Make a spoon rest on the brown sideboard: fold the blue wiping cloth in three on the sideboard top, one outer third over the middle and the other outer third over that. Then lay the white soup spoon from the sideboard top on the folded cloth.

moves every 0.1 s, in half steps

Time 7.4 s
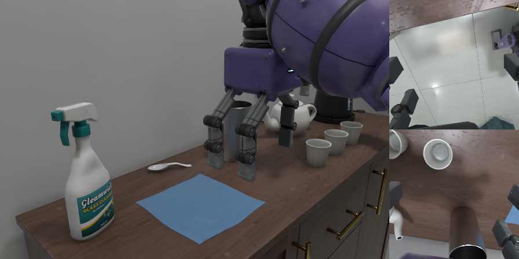C519 R576548473500600500429500429128e648508510 L524551365500600500571500571128e564528302

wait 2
L500502500
L500504502
L498506502502498498500
L498508502e494510501
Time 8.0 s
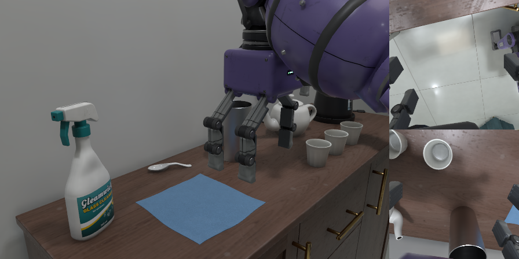C519 R576548473500600500429500429128e648508510 L524551366500600500571500571128e564528302

L499510504502498498500e492514502
L499512506502498498500e492514502
L497514507502498498500e492514502
L497516507502498498500e492514502
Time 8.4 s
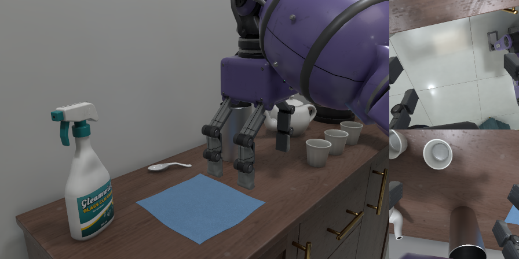C519 R576548473500600500429500429128e648508510 L524554367502600501569497572128e562531302

L498520509503496495500e492516502
L498522511503496495500e489518504
L497522513501498496500e487518507
L497522515501498496500e487518507
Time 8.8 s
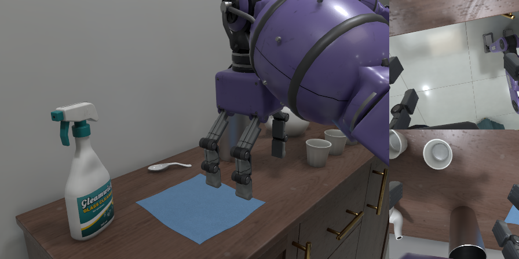C519 R576548473500600500429500429128e648508510 L523558369505600504568494573128e560535303

L497522517503496495500e486518509
L498522521503496495500e486518509
L499524523501496496500e484524509
L499526525501496496500e482524512
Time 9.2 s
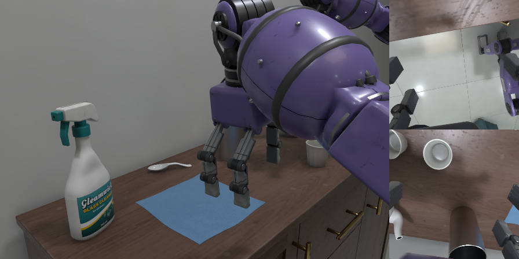C519 R576548473500600500429500429128e648508510 L523564374509599505565490575128e556539305

L499524525501496496500e482520514
L499524527501496496500e483516516
L498522529501496496500e481516518
L498522531499498496500e481516518
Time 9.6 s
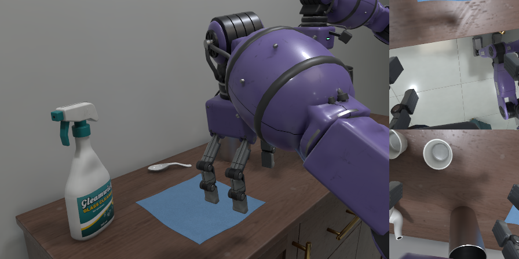C519 R576548473500600500429500429128e648508510 L523570380513599506562487577128e552543309

L500520531498496498500e482510520
L501518533498496498500e482510520
L501518533500496498500e482508522
L501516533498496498500e482508522
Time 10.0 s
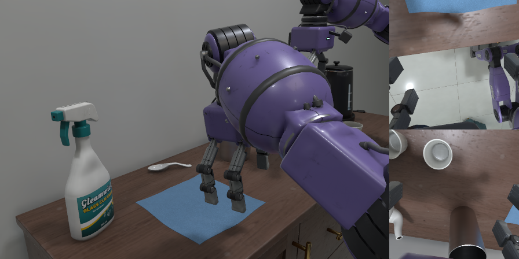C519 R576548473500600500429500429128e648508510 L523574387514599505560487579128e548545314

L500514531496494499500e482502524
L498510531496494501500e484498524
L498508529496494503500e484500524
L497506527496494503500e488494521
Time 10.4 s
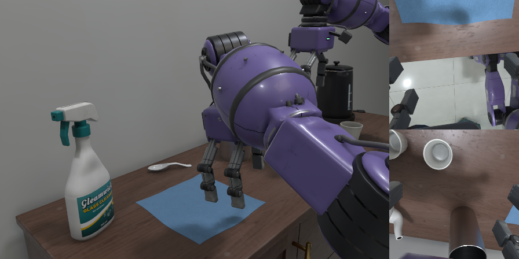C519 R576548473500600500429500429128e648508510 L522577394514599502556491582128e544545320

L497504525496492503500e490488520
L496502521495490503500e490488520
L496500519495490505500e491488518
L493498518497490505500e495488513
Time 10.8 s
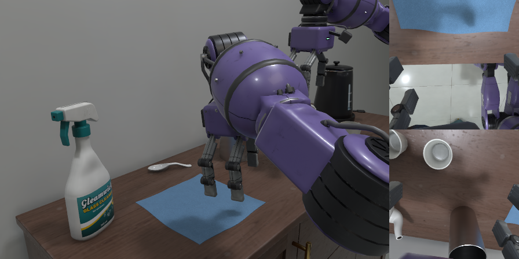C519 R576548473500600500429500429128e648508510 L521577399511599499550495586128e542542324

L493498514495488505500e497484513
L490496510495488507500e498484511
L489494506495488507500e498488509
L488492502497486507500
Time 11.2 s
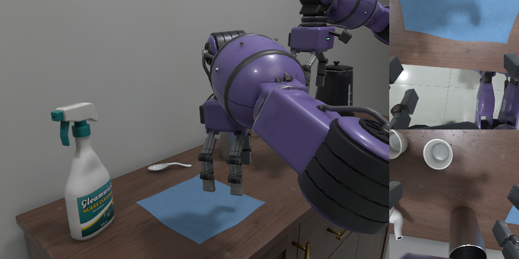C519 R576548473500600500429500429128e648508510 L519576401507600496542501591128e541538327

L488490500497484507500
L489492496497484507500
L489490494497484507500
Re500500498 L486492493497482507500e508478498
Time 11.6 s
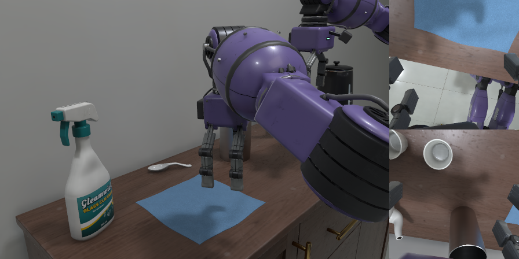C519 R576548473500600500429500429128e648508510 L517574401503600495532504595128e542535327

L485490489497482507500e519458494
L487490486499482506500e513482491
L488490482501480504500e508498488
L486492482501482504500e510492488
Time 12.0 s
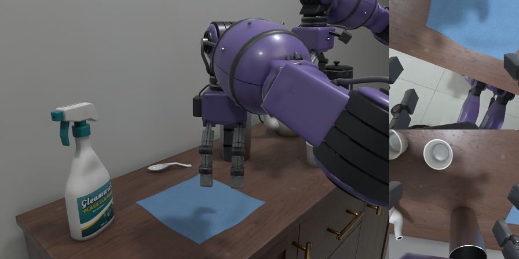C519 R576548473500600500429500429128e648509511 L514572398499600493515507599128e545530326

L488494480501482504500e512490487
L490496482501482504500e512492487
L488496482500484502500e510496488
L490498480500484502500e510498488
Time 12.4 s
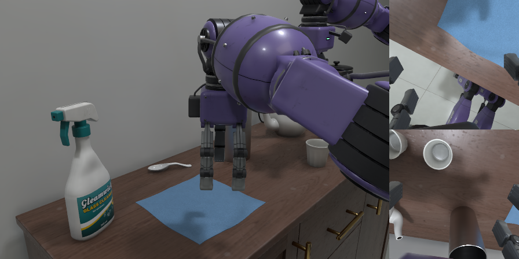C519 R576548473500600500429500429128e648509511 L512571394498600494503506600128e547529323

L492498479502484502500e511500485
L494500481502484502500e509500486
L492500481502484500500e509502486
L492502483502486500500e510500488
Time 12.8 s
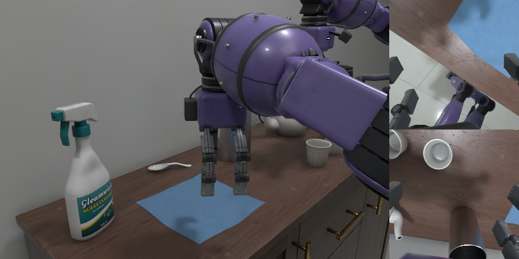C519 R576548473500600500429500429128e648509511 L509571389498600496489504599128e550528320

L495504485502488500500e508504488
L497504486502488500500e507506486
L497504486502490500500e508506488
L497504486502490500500e508506488
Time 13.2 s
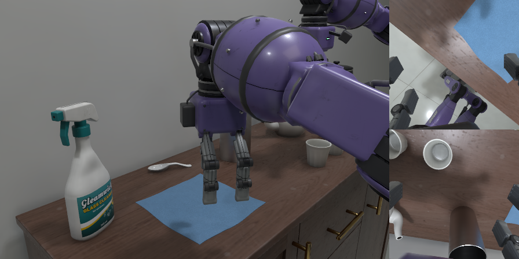C519 R576548473500600500429500429128e648509511 L508572386498600497480502598128e552529317

L498504488502490500500e506508489
L498504490502492500500e504506491
L498506492502494498500e505504493
L499504494502496498500e503504495
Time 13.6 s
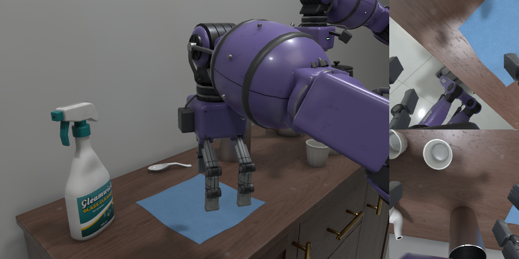C519 R576548473500600500429500429128e648509511 L508573383499600499474501597128e553531315

L499504494502496500500e503504495
L499502496502496500500e503504495
L499502496
L500502498500498500500
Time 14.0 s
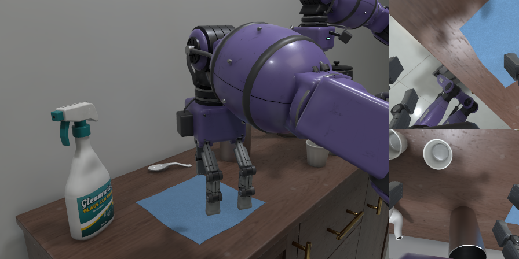C519 R576548473500600500429500429128e648509511 L508574382500600500471500596128e553531314

hold
hold
R494504491500524500496 L498498502500498500496
R486508480500550500488e491484486 L498498502500496500488
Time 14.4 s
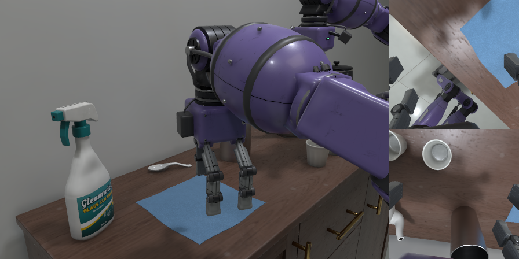C519 R575548472500600500424500435128e647509510 L508574383500600500470500595128e553531314

R478512472500572500500e483478477 L496500503500492500500
R473516467500588502480e475486477 L497500505500492500483
R470520463500594502500e468502482 L497500505500492500500
R470520463500598500472e465504481 L495500505500490500491
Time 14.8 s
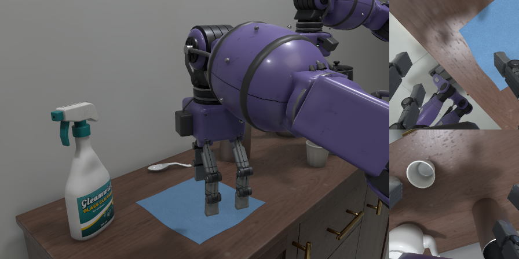C519 R571551466500600501401500484128e642506505 L507573383500600500465500594109e552531315

R472520463498600500500e463508481 L495500507500490500500
R472520461498598502470e465508481 L497500505500490500490
R470520463500598502500e465508479 L497502505500490502500
R470520461500600502492e465508477 L497502505502490502491
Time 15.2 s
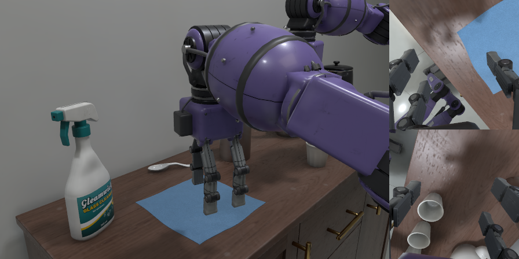C519 R563556457500600501424499564092e634507500 L506574385499600500457500590092e551531316

R472522461498600502500e465510479 L497502505502490500500
R472522463498598502490e467508476 L495504505500490500491
R470522463498598502500e464512475 L495504505500490500500
R470524461498600502491e466512474 L495504505500490500491
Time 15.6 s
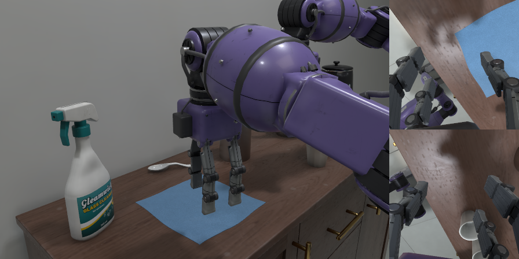C519 R557560449499600501480499598075e626510495 L505574386499600501451499587077e551532317

R472524461498600502500e464514473 L495504505500490500500
R472524463500600502491e466516472 L497504505500490500491
R470524463500600502500e469510468 L497506505502490502500
R470524461498600502491e469514470 L497506505502492502492
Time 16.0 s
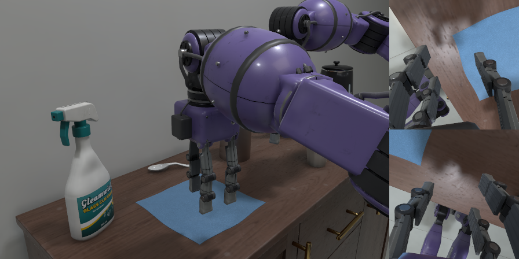C519 R550567440499600502563499578059e618512488 L504575387499600501443498582061e550532317

R472524461498600502500e471510467 L497506505500492500500
R472524463498598502491e472506465 L495506507500490500491
R470524463498598502500e472510465 L497506505500490500500
R470526461498600502491e471522467 L497506505500490500491
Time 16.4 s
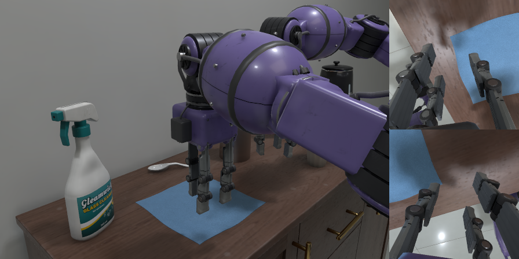C519 R543572431499600501599501513043e612515480 L504577388499600501438498578045e549532318

R470528461498600502500e472520465 L497508505500490500500
R472534463498594502495e477506460 L497516507502490500496
R475552466498576502500e479512466 L502538508502492500500
R476570470500554502500 L508560509
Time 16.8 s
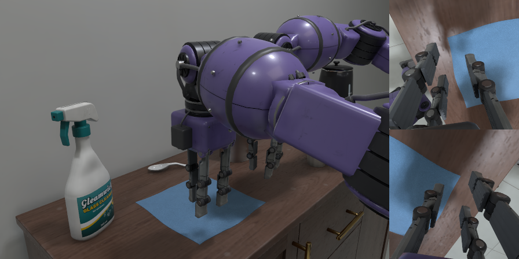C519 R538579423499600501587502451031e606518472 L503580389499600502432498574034e549532318

R480572482500530502500 L508566511500498500500
R488560490 L506556509
R497532495498502502500 L505530505
L502508502
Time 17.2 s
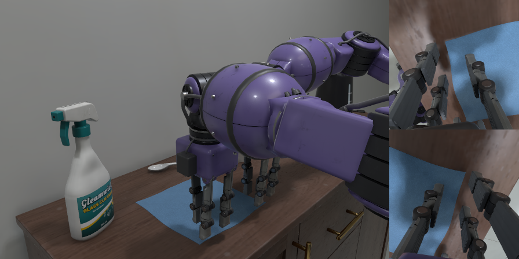C519 R534593419498600502576502435031e602524469 L505593391499600502431498573034e549532318

R500498502500500500500
hold
R500500500
R500502500 L500502500
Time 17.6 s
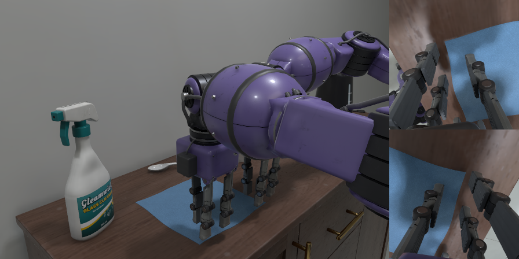C519 R534593420498600502576502435031e602524469 L505593391499600502431498573034e549532318

R500518500 L502518500
R500534500e498504498 L502534500
R500534500e497500495 L500534500
R500524500e502498498 L500524500
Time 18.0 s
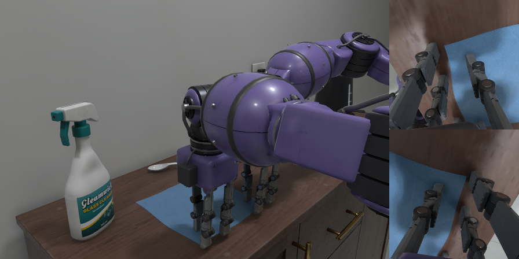C519 R534599420498600502576502435031e602525469 L505599391499600502431498573034e549532318

Re500502500 L502512500
R502508500
hold
R500508500
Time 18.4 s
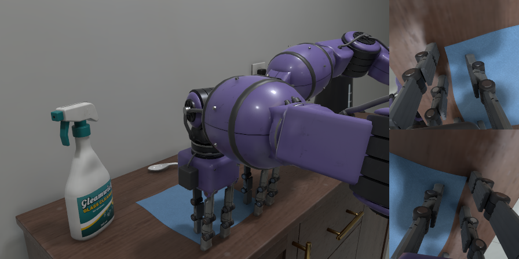C519 R534599420498600502576503435031e602525468 L505599391498600502431497573034e549532318

R500508500500500500491 L500508500500500500489
R498506500 L498506500
R496506501500500500482 L498506502500500500479
R494506501 L497506505
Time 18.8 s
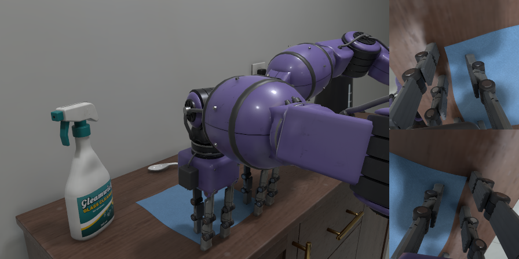C519 R534599420498600502576503435031e602525468 L505599391498600502431497573034e549532318

R495506503 L497506507
R496506501 L497506505
R496506499498500500493 L500504502500500498493
R496506499496500501493 L501504504501500496493
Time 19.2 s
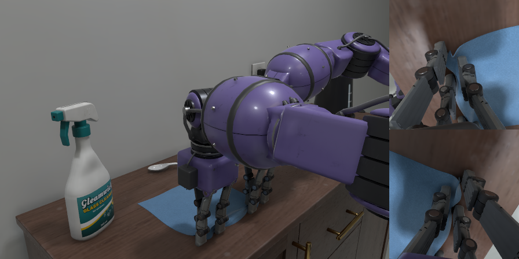C519 R533600420497600502576503435006e602525468 L505600392498600502431497573006e549533319

R496506499496500503500 L501504504503500495500
R497504496498500502495 L503504504504500497495
R497504496
R498506498498500500500
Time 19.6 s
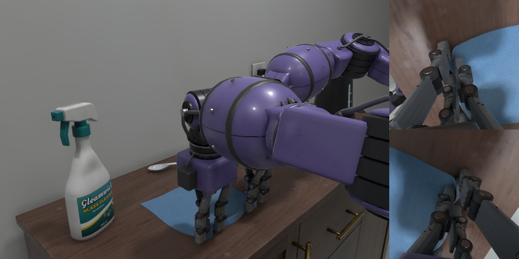C519 R532600420496600500576503435002e602525469 L505600393500600504431497573002e549533319

hold
hold
R502502502 L498500498
R500498502 L498498498
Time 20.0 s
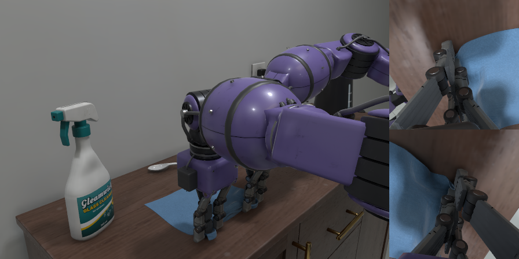C519 R532600419495600499576503435000e602526469 L505600393501600504431497573000e549533319

R500494502 L498494498
R498482502498498498500 L496480501498500498500
R497470505495496497500 L494470501497500495500
R499478504 L494480501
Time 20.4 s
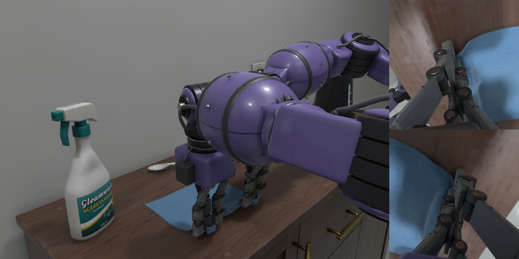C519 R532598420496600498577502436000e602525469 L505597394502600503431499573000e548533320

hold
R500500500
L500498498
R504500501 L502498498
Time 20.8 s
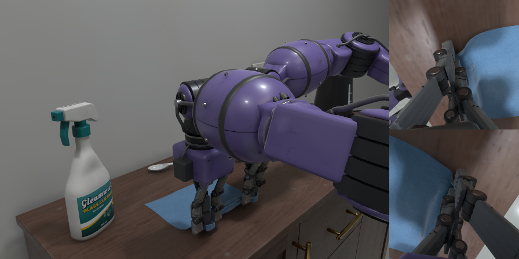C519 R531596420497600497577501436000e602525469 L505596394503600503432500573000e547533320

R518500496500494500500 L515500493
R533500491500486500500 L530500488500502500500
R538498488502484500500 L538500486500504500500
R534498489502486500500 L534500487
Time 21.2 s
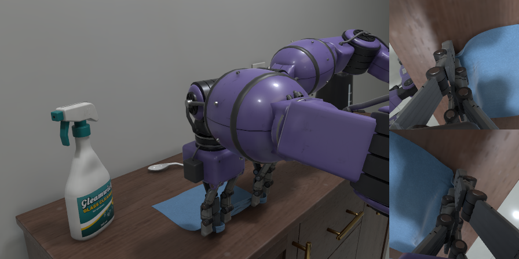C519 R537596418497600497582501443000e604523472 L510596392503600503433500574000e550532317

R521502494 L519500492e510502488
R508502498
hold
hold
